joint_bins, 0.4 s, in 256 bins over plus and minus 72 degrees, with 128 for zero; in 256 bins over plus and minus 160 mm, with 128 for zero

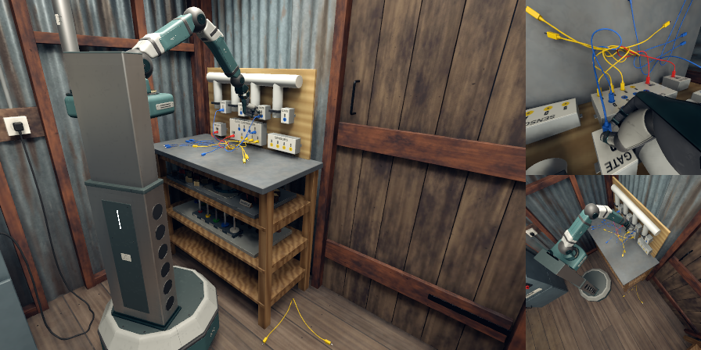R joints 24 51 90 5 -121, 660 -303 1069, 44 -75 -49, 26 63 -73, 2, tips 18 37 124, 16 62 126, 7 45 63. Torso joints 844. Base. Camera -915 -795 1325, 90 27 -35, 29 -96 1

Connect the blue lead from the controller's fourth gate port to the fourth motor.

127 123 135 126 129 44 127 119 128 127 135 128 128 127 133 128 128 128 128
